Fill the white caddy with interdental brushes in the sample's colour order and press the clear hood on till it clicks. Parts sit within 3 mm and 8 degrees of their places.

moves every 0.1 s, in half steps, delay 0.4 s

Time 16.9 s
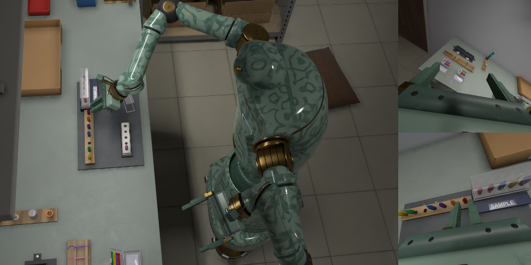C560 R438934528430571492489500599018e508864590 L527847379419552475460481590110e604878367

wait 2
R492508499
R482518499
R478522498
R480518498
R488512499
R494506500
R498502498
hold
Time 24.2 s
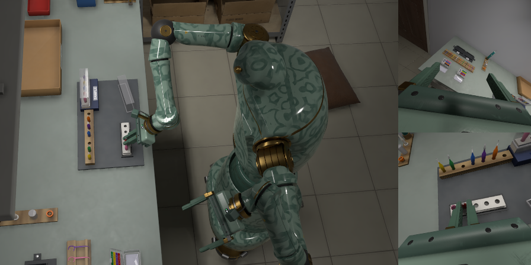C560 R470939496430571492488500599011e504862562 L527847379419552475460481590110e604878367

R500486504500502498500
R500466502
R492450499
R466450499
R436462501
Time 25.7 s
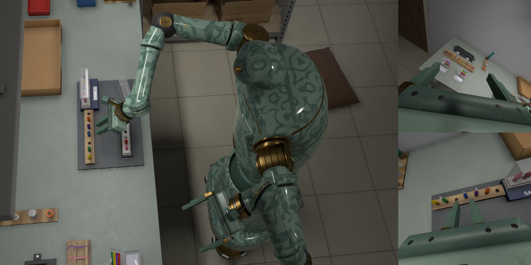C560 R443932504431572493490500599023e504864570 L527847379419552475460481590110e604878367

hold
hold
hold
hold
hold
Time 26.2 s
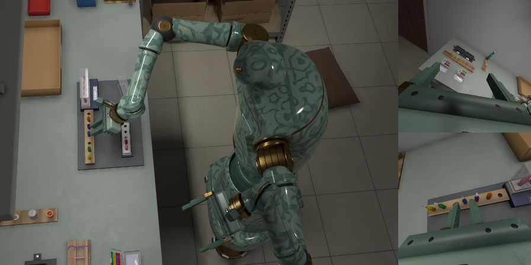C560 R440935504430571493489500599023e503866569 L527847379419552475460481590110e604878367

R492506499
R484514497500498500500
R480520496
R480520496
R488514499
R494506500
R498502500
hold
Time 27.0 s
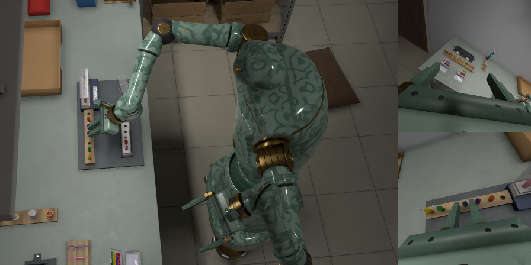C560 R437938504431572492489500599023e503869568 L527847379419553475460481590110e604878367

hold
R500498502500500500486
hold
hold
R502500500
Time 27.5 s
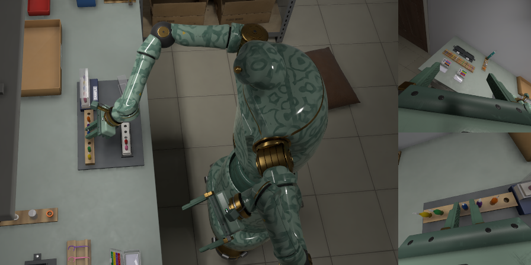C560 R435940503431572492489500599023e503870567 L527847379419553475460481590110e604878367

R502496500500500500497
R502480500
R506462500
R530452502
R556452504
R580464502e506450521
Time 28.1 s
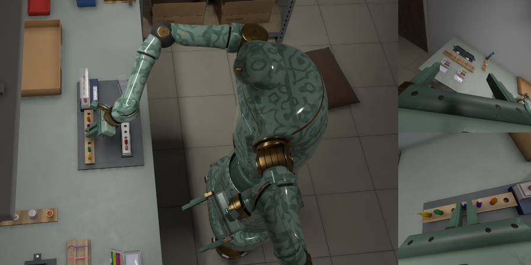C560 R435938504431572492488500599011e503869567 L527847379419553475460481590110e604878367

R592478499
R597484496
R593488495
R579498496
R560512499
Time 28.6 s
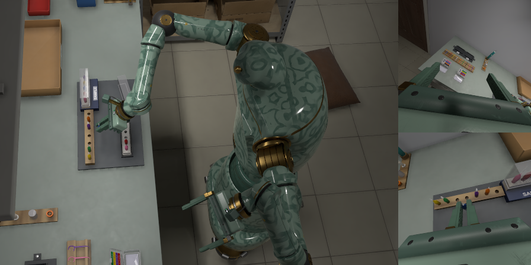C560 R451928504430571492488500599011e504859572 L527847379419552475460481590110e604878367

R536524499
R518530501
R508528501e497512488
R502518500
R500510500
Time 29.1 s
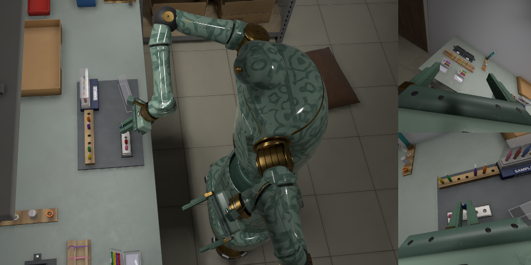C560 R468930502430571492489500599011e505856571 L527847379419552475460481590110e604878367

hold
hold
hold
hold
hold
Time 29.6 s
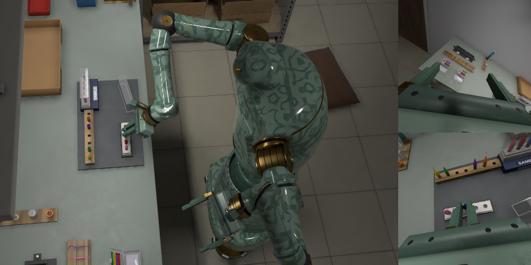C560 R469934502431572492488500599011e504858569 L527847379419552475460481590110e604878367

hold
R500500500
R500504500
R500508500
R502510500
R502510500
R500510500
R500510500
R500512500
R502512500
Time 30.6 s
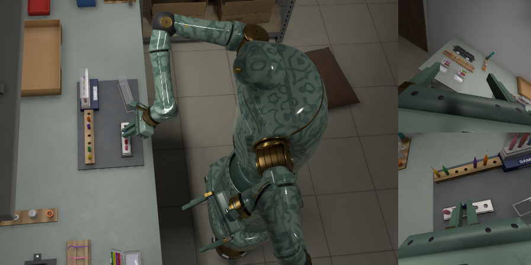C560 R469936502431572492488500599011e504860569 L527847379419553475460481590110e604878367

R502510500
R502508500
hold
hold
hold
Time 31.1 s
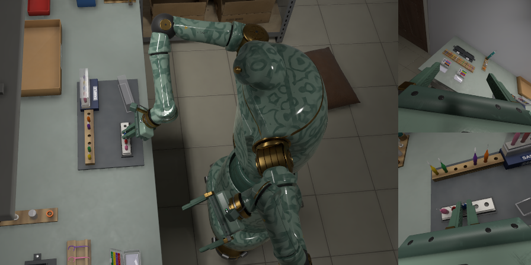C560 R469939502431572492489500599011e504862568 L527847379419553475460481590110e604878367

R500500500500500500500
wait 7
R500500500500500500503
hold
R500498500
R502494502
R502484502
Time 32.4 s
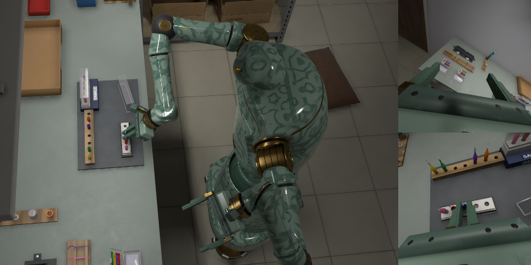C560 R469940502430571492489500599011e504862568 L527847379419552475460481590110e604878367

R498464502
R488448497
R461450487
R436464471
R428486444
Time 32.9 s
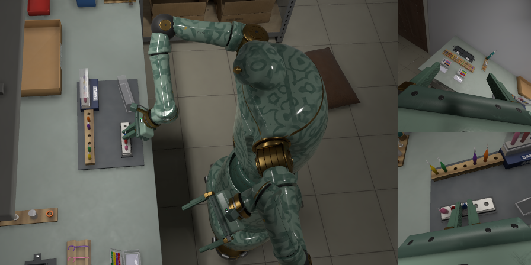C560 R469938502430571492489500599014e504861568 L527847379419552475460481590110e604878367

R436504423
R448512418500500502500
R456512428500500502509
R460518451
R464524471
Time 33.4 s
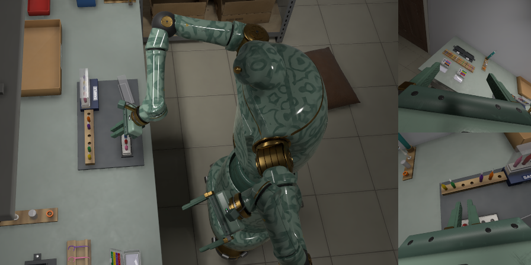C560 R456929494431572492489500599014e504861561 L527847379419553475460481590110e604878367

R475522486
R486516495
R494506498
hold
R500500500
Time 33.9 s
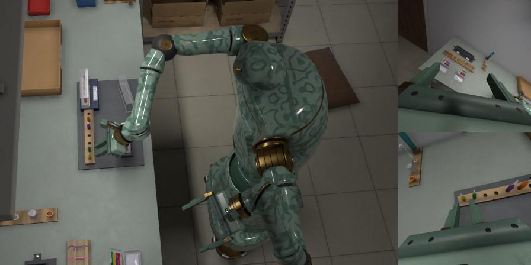C560 R444934481430571493489499599023e505869549 L527847379419553475460481590110e604878367

hold
hold
hold
hold
R494506500
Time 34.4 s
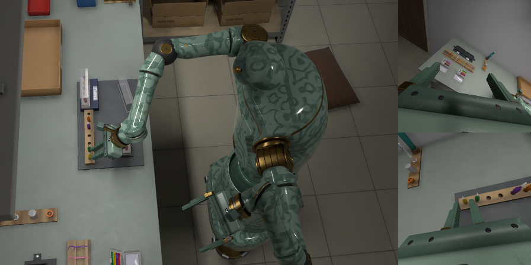C560 R443935480430571492489500599023e505871548 L527847379419552475460481590110e604878367

R486514499
R480520496
R480518498
R486514499
R492506499
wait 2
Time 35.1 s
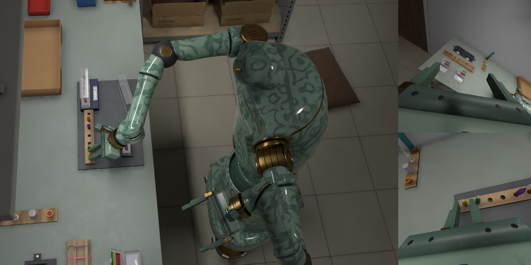C560 R440938480430571492489500599023e505873547 L527847379419553475460481590110e604878367

R502498500500500502486
hold
hold
hold
R500496500
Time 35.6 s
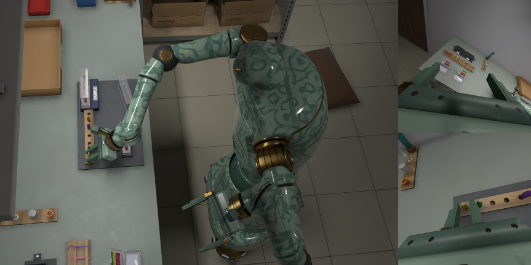C560 R438940480430571492489500599023e506876545 L527847379419552475460481590110e604878367

R500480500498500500497
R506462502e495470508
R527452508500500500500e495450518
R551454518
R563466541
R563480565
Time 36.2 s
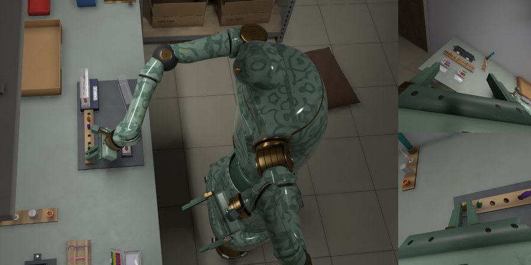C560 R438937480430571492489500599011e505873546 L527847379419553475460481590110e604878367

R562488579
R562488581
R560490579
R554492573
R547502560
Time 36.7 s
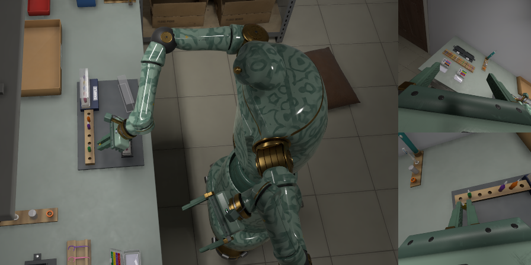C560 R452929489429570492489500599011e504860561 L527847379419552475460481590110e604878367

R539514543
R524526522
R513530507e496512496
R506526502e497512492
R504518500e498508494
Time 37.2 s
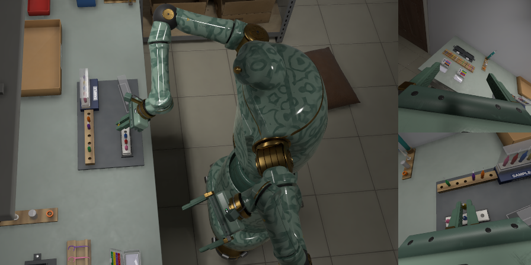C560 R466928507429570492489500599011e505855576 L527847379419552475460481590110e604878367

R502510500
R502504500
hold
hold
hold
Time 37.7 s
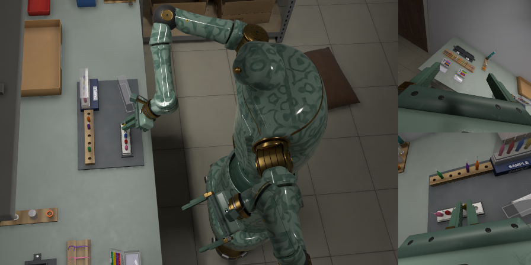C560 R469934509430571492489500599011e505858575 L527847379419552475460481590110e604878367

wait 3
R500502502
R498504502
R500508500
R500510500
R502512500
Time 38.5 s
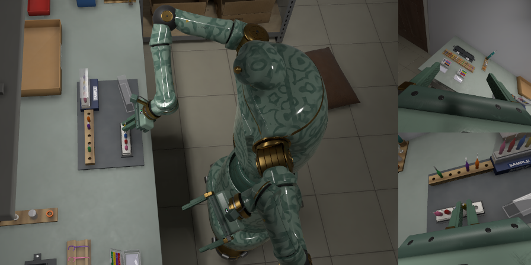C560 R469934509430571492489500599011e505858575 L527847379419552475460481590110e604878367

R502512500
R502510500e498500494
R500510500e499494492
R500510500e499496490
R502510500e501498492
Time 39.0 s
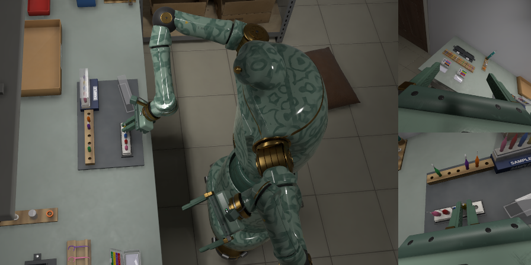C560 R468937509430571492489500599011e504860574 L527847379419552475460481590110e604878367

Re500498496
hold
hold
hold
R500500500500500500503
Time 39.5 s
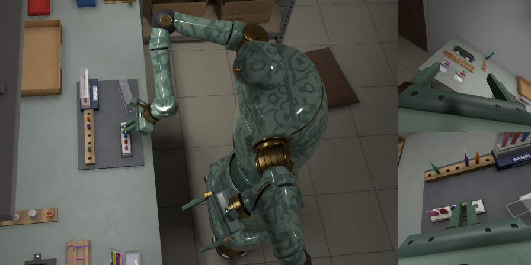C560 R469940509430571492489500599011e504859572 L527847379418552475460481590110e604878367

hold
R500498500
R500494502
R500486502
R500466502
R496450500
R470450498
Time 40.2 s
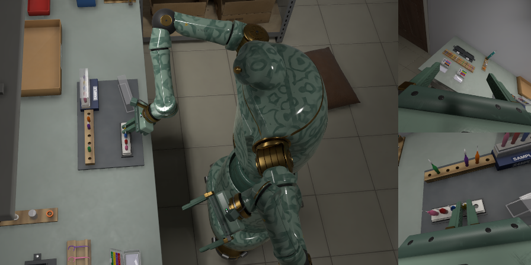C560 R468940509430571492489500599011e504859572 L527847379419553475460481590110e604878367

R442460495
R421482504500500498500e501500510
R415500513e499512512
R420510518500500498500e497520510
R432514517500500498509
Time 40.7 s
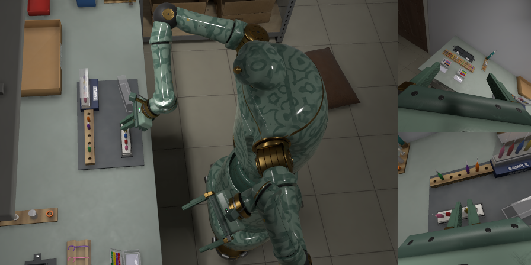C560 R464930509430571492489500599014e505854575 L527847379419552475460481590110e604878367

R447520510
R461524505
R476520500
R486512499
R494506498
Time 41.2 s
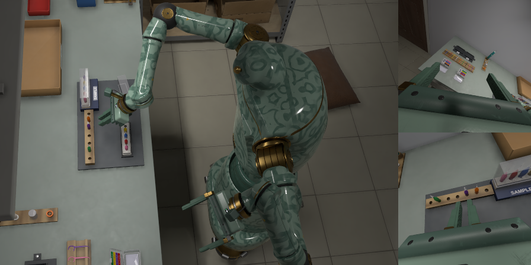C560 R444931512431572493489500599023e505859576 L527847379419553475460481590110e604878367

hold
hold
hold
hold
hold
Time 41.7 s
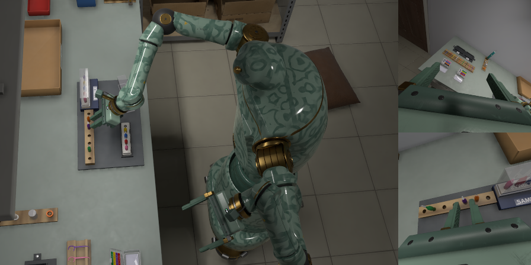C560 R439935512431572492489500599023e504863575 L527847379419552475460481590110e604878367

hold
R492506499
R484516499
R480522496
R482520499
R488512499
R494506500
R498502500
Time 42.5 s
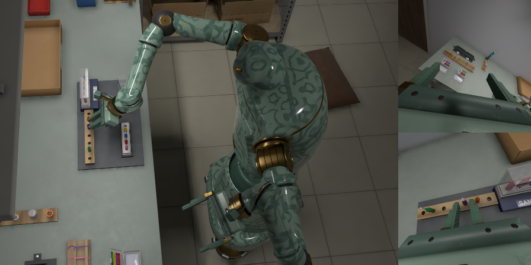C560 R437937512431572492489500599023e504865573 L527847379419553475460481590110e604878367

hold
hold
R500498500500500500486
hold
hold
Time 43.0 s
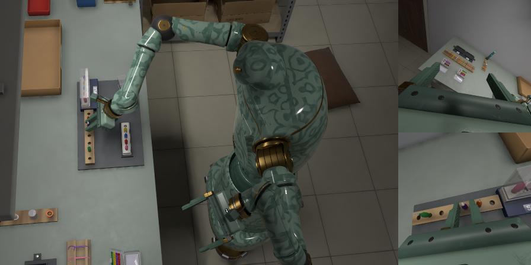C560 R434940512431572492489500599023e503868572 L527847379419553475460481590110e604878367

hold
R502496500500500502497
R502480500
R506462502500500500500
R528452504e505458514
R556454508e508450523
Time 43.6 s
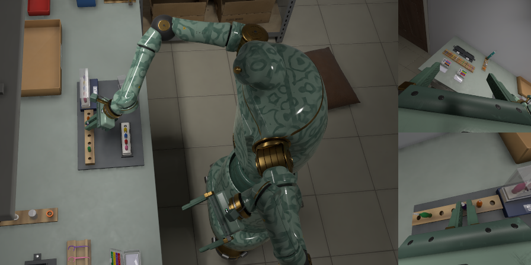C560 R434940511431572492489500599011e503867572 L527847379419552475460481590110e604878367

R579464510e512452531
R593476512e512460529
R595484512e510466521
R591488511e509472515
R575498510e506484506
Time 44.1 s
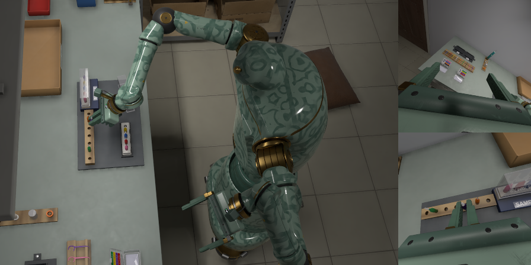C560 R442930512431572492489500599011e505857578 L527847379419552475460481590110e604878367

R560512507e502494502
R536524505
R518530501
R508528501
R502518500
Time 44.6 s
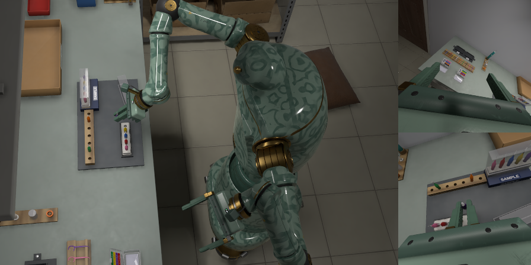C560 R464927515431571492489500599011e507851581 L527847379419552475460481590110e604878367

R502510500
R502504500
hold
hold
hold
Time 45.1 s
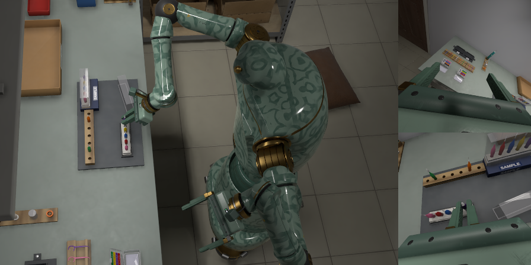C560 R468934515431572492489500599011e506855580 L527847379419553475460481590110e604878367

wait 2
R500500502
R500502502
R500506502
R502508502
R502510500
R502512500
R500512500
